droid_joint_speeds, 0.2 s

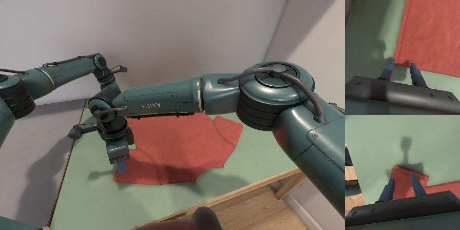R joints 101 -23 -103 72 -70 72 -37, 319 223 56, -7 9 -99, 79 61 0, 42. L joints 91 43 -99 48 109 -74 -49, 628 369 54, 18 -23 -96, -79 -62 1, 42. Torso joints 299. Base. Head 11 39. Camera 113 17 438, 76 15 -63, 20 -98 0

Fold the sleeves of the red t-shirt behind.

[-0.11, 0.00, -0.12, 0.05, -0.08, -0.12, 0.04, 0.62, -0.13, 0.03, 0.02, 0.07, -0.03, 0.13, 0.01, 0.62, 0.000, 0.000, 0.000, 0.00, 0.00, 0.00]
